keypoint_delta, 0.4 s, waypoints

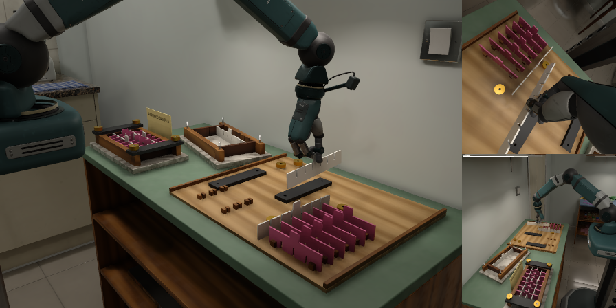R 192 311 881, 40 85 34, -70 52 -49, 0, tips 37 57 116, 20 45 119, 5 40 110. Base. Camera 1254, 0 33 94, 100 1 0

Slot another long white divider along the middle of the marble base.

R463477572472500525478500519t494503499i500497498m500500500
